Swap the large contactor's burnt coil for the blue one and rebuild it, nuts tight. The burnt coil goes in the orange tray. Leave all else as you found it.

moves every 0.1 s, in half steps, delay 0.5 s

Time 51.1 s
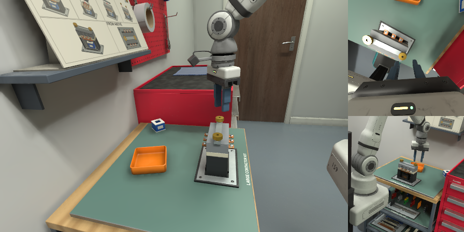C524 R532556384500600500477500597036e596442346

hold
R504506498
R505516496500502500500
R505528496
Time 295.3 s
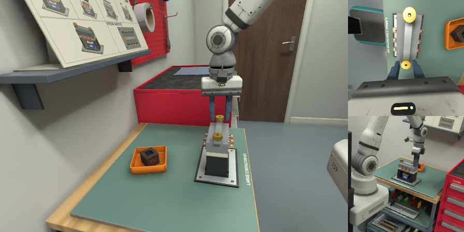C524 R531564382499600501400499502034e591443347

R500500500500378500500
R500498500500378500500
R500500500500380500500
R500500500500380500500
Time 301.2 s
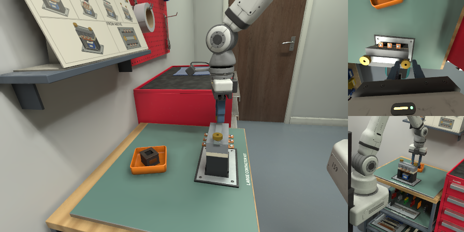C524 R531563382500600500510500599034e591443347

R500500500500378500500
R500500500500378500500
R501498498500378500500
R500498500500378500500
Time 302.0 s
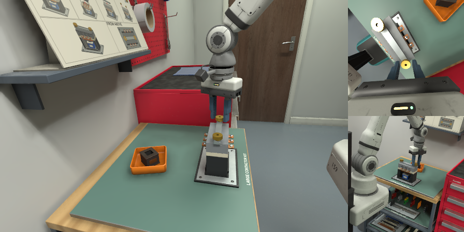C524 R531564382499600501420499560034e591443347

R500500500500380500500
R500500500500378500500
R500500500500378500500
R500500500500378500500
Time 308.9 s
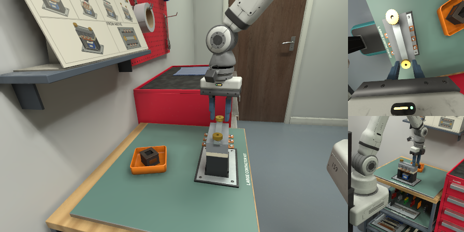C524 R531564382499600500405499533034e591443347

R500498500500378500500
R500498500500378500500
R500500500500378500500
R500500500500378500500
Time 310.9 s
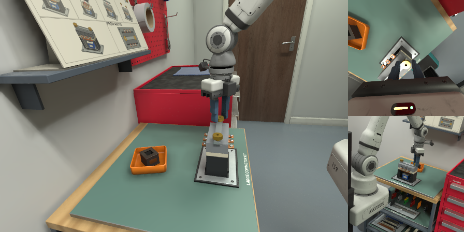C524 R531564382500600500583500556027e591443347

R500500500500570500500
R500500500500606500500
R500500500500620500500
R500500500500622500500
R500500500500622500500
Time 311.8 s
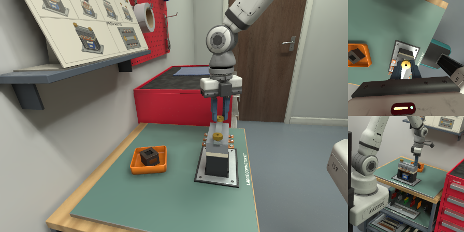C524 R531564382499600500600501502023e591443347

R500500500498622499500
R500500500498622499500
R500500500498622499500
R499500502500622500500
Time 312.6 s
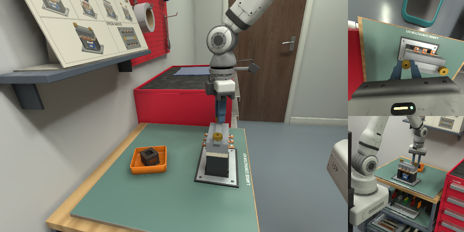C524 R531564382499600501492501400023e591443347

R499500502500622500500
R499500502500622500500
R499500502500622500500
R501500503500622500500
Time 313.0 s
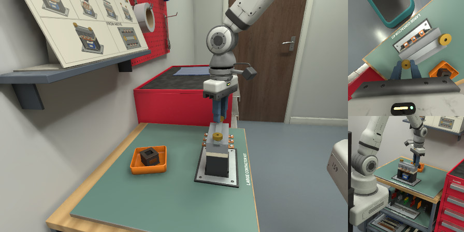C524 R531564382499600501420500439023e591443347

R501500503500622500500
R502500501500622500500
R502500501500622500500
R502500501500622500500
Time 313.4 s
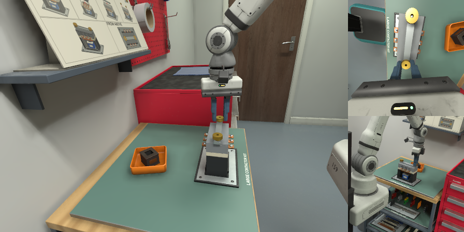C524 R531564382500600501402500518023e591443347

R502500501500598500500
R502500501500552500500
R502500501500516500500
hold
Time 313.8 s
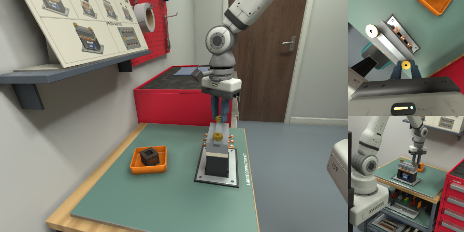C524 R531564382500600500448500585023e591444347

hold
hold
R502500501500498500511
hold
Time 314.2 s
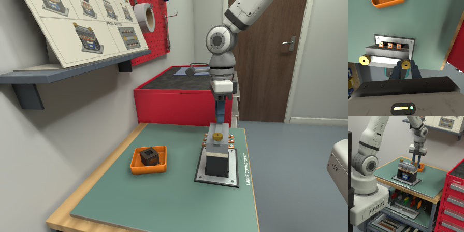C524 R531564382499600500509500600023e591444347

hold
hold
R500498500500476500500
R500498500500430500500
R500498500502394501500
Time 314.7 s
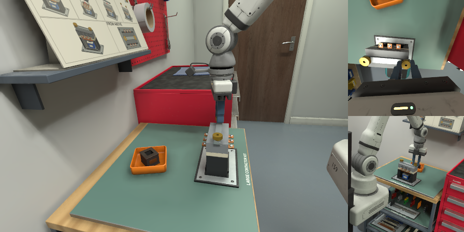C524 R531564382499600500510500599024e591444347

R500500500502380501500
R500500500500378500500
R500500500500378500500
R500500500500378500500
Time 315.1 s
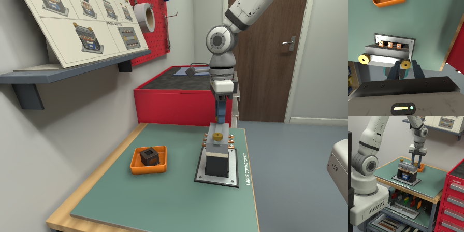C524 R531564382499600500500500600034e591443347

R501500498500378500500
R500500500500378500500
R500500500500378500500
R500498500500378500500
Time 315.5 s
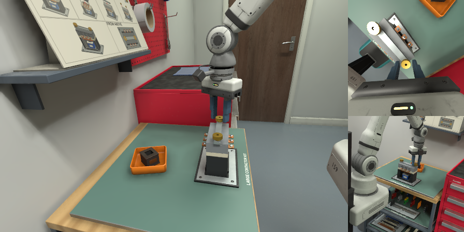C524 R531564382499600500427499568034e591443347

R500498500500378500500
R500500500500378500500
R500500500500378500500
R500500500500378500500
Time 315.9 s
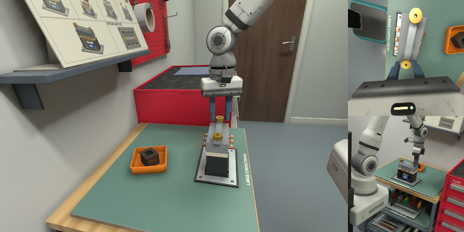C524 R531564382499600501400499491034e591443347

R500498500500380500500
R500500500500380500500
R500500500500378500500
R500500500500378500500
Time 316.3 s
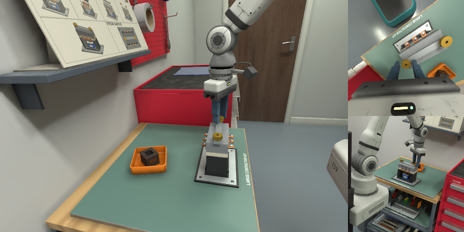C524 R531564382499600500440500420034e591443347

R500500500502378501500
R500500500502378501500
R500500500500378500500
R500498500500378500500
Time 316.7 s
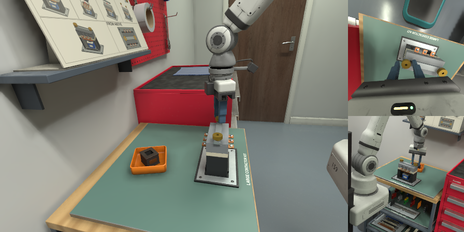C524 R531564382499600500518500402034e591443347

R500500500500378500500
R501498498500378500500
R500500500500378500500
R500500500500404500479
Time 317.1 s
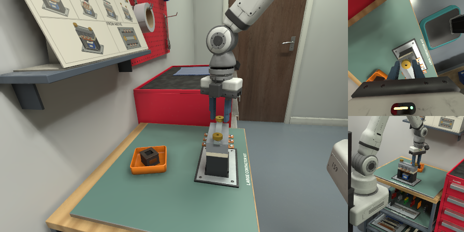C524 R531564382499600501585501448034e591443347

R502500501500448500500
hold
hold
hold
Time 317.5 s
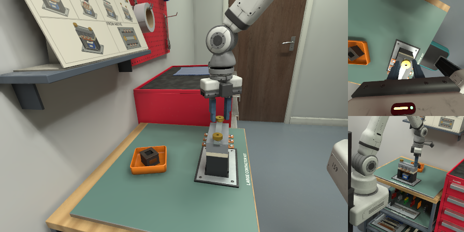C524 R531564382500600500596500528034e591443347

hold
R500500500500524500500
R500500500500566500500
R500500500500602500500
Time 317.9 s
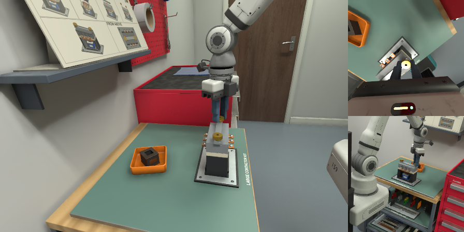C524 R531564382500600500581500559023e591443347

R500500500500616500500
R500500500500618500500
R500500500500618500500
R500500500500618500500
R500500500500618500500
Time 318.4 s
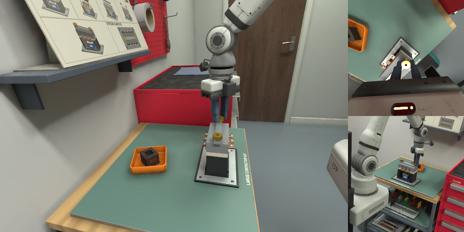C524 R531564382500600500591500542023e591443347

R500500500500616500500
R500500500500616500500
R500500500500618500500
R500500500500618500500
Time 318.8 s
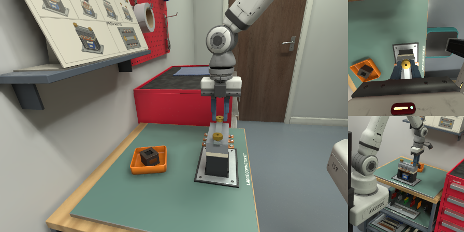C524 R531564382499600500593501464023e591443347

R500500500500618500500
R500500500500618500500
R500500500500618500500
R500500500500618500500
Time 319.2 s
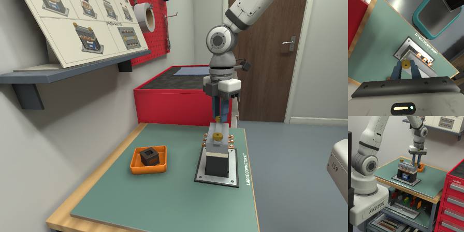C524 R531564382499600500539501408023e591443347

R500500500500618500500
R500500500500618500500
R500500500500618500500
R500500500500616500500
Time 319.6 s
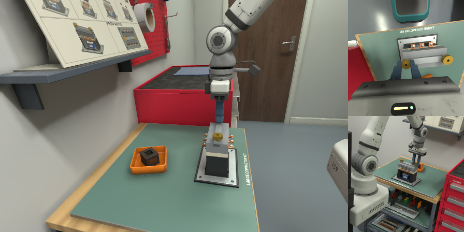C524 R531564382499600501460500408023e591443347

R500500500500616500500
R500500500500618500500
R500500500500618500500
R500500500500620500500
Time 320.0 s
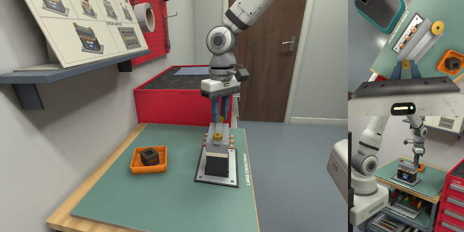C524 R531564382499600501406500465023e591443347

R500500500500596500500
R500500500500554500500
hold
hold
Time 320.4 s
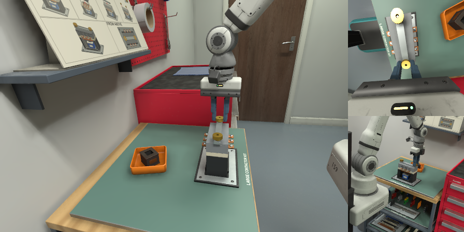C524 R531564382499600501410499543023e591443347

hold
hold
R502500501500504500512
hold
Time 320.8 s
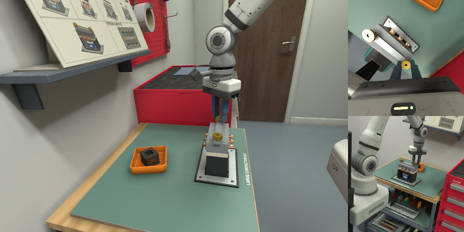C524 R531564382500600501450499587024e591443347

hold
hold
hold
hold
R500484500
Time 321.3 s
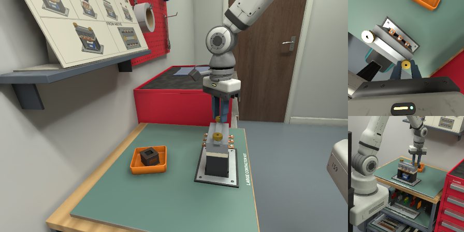C524 R531564382500600501452499587027e591443347

R501468498500500500540
R517442487500500500540
R535428472500500500540
R548426461500500500540
R551440460500500500540
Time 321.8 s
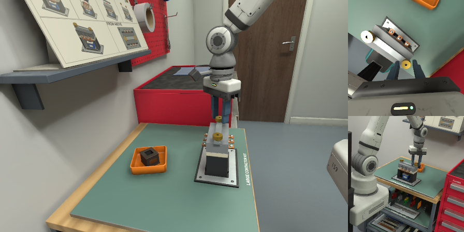C524 R531564382500600501453499588035e591443347

R539462469498500499540
R525476480498500499540
R512490491498500499534
hold
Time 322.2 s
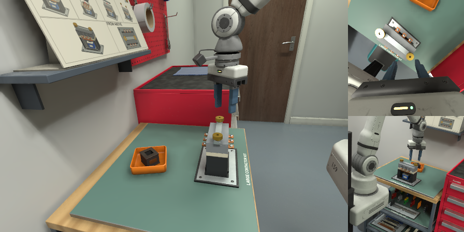C524 R535552379499600501453499588053e599440342

hold
hold
hold
hold
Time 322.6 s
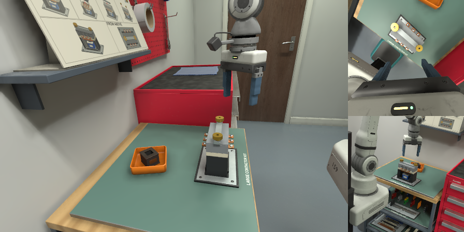C524 R542545373499600500453499588089e611437335

hold
hold
hold
hold
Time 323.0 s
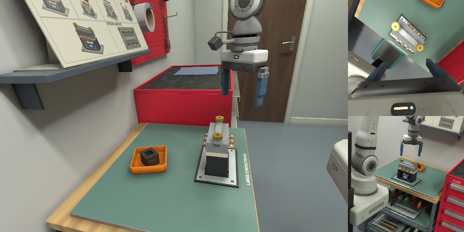C524 R543545373500600500453500588110e612437335

hold
hold
hold
hold
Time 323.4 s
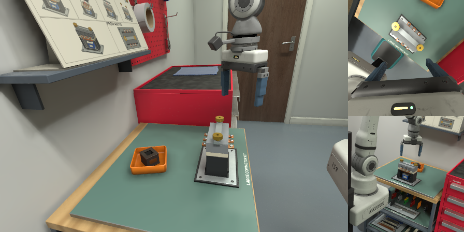C524 R543545373500600500453500588110e612437335

hold
hold
hold
hold
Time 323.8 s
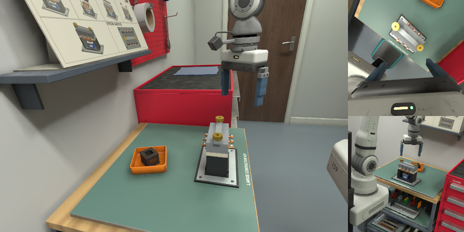C524 R543545373500600500453500588110e612437335

done
